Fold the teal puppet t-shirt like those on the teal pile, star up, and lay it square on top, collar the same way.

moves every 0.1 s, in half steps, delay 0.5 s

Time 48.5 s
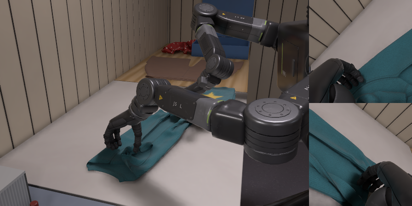C522 R530608493499600500413499549047t515515624i521578625m504578625r488578621l472580609e550527553 L480607439499600500587501451047t515484625i521422626m504422626r488422622l473420609e556557370

R506494499506500512500 L512494501506500512500
R506496499506500512500 L512494501506500512500
R506494499506500512500 L510492502506500512500
R506496499505500511500 L509494500505500511500
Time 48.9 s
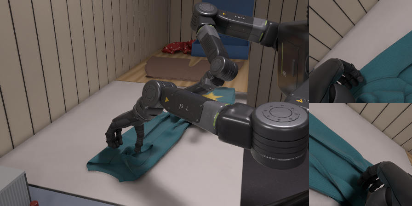C522 R530607493493600504413492548047t515515624i521578625m504578625r488578621l472580609e549527550 L481606439492600504587508451047t515484625i521422626m504422626r488422622l473420609e558558367

R505496497505500509500 L507494501506500508500
L507496501
R503498501502500504500 L505498502501500502500
hold
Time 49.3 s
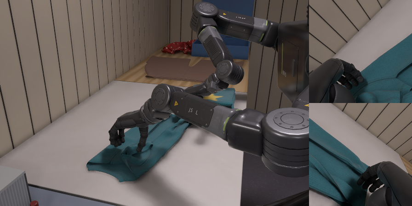C522 R530606493484598508414482548047t515515624i521578625m504578625r488578621l472580609e549526545 L483605439483598508586518452047t515484625i521422626m504422626r488422622l473420609e562560364

hold
hold
R501498493 L510498502
R499496485 L516500501
